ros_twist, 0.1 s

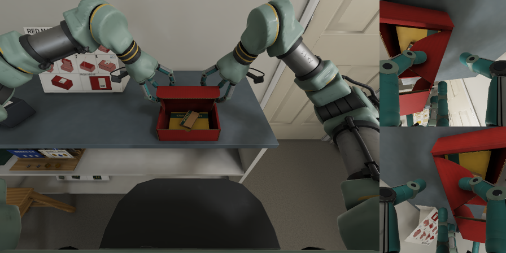R 542 -88 969, 30 34 -89, -75 67 1, 60, tips 0 -38 146, 34 17 146, -33 19 146. L 542 102 970, 29 -35 -89, 75 66 -1, 60, tips 0 38 146, 34 -17 146, -33 -19 146. Base. Head 0 49. Camera 104 0 1271, 66 0 -75, 0 -100 0

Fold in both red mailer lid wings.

right_twist: {linear: {x: -0.036, y: -0.001, z: -0.046}, angular: {x: -0.05, y: -0.10, z: 0.00}}
right_gripper: {position: 0.060}
right_thumb: {thumb_x: 0.000, thumb_y: 0.000, thumb_z: 0.000}
right_index: {index_x: 0.000, index_y: 0.000, index_z: 0.000}
right_middle: {middle_x: 0.000, middle_y: 0.000, middle_z: 0.000}
left_twist: {linear: {x: -0.042, y: 0.001, z: -0.044}, angular: {x: -0.02, y: -0.12, z: -0.02}}
left_gripper: {position: 0.060}
left_thumb: {thumb_x: 0.000, thumb_y: 0.000, thumb_z: 0.000}
left_index: {index_x: -0.004, index_y: -0.012, index_z: -0.001}
left_middle: {middle_x: 0.000, middle_y: 0.000, middle_z: 0.000}
cmd_vel: {linear: {x: 0.000, y: 0.000}, angular: {z: 0.00}}
head: {pan: 0.00, tilt: 0.00}
